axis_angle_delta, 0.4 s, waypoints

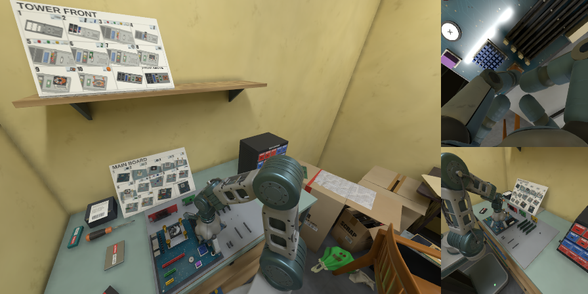R 369 -26 57, 0 0 -100, 1 -100 0, 1, tips 0 2 157, 20 0 124, 0 21 125, -20 0 124. Base. Camera 18 118 738, 76 -44 -48, -50 -87 0

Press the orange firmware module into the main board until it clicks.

position: -0.5 2.0 1.2; rotation: 0.82 -0.23 0.52 0.2; gripper: 1.1; thumb: 0.0 -0.7 0.3; index: 0.0 0.0 0.0; middle: 0.0 0.0 0.0; ring: 0.0 0.0 0.0
base: 0.0 0.0 0.0
